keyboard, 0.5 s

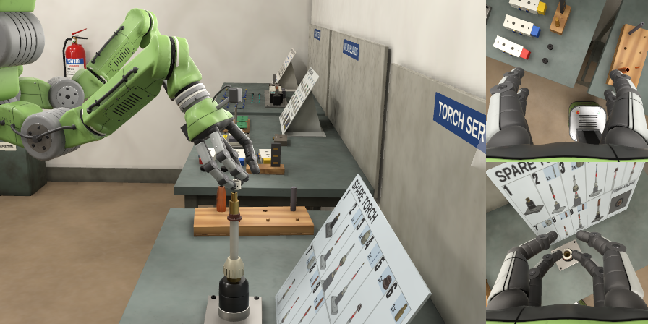R -2 290 977, 54 80 -26, -44 0 -90, 28, tips 18 -22 147, 18 22 147, -18 14 148, -18 -15 148. L -189 268 1747, 44 89 14, 30 0 -95, 126, tips 18 74 147, 18 -74 147, -18 -74 147, -18 74 147. Base. Camera 1363, 0 26 97, 100 -1 0

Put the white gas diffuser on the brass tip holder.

R> a1 f1 w1 x1
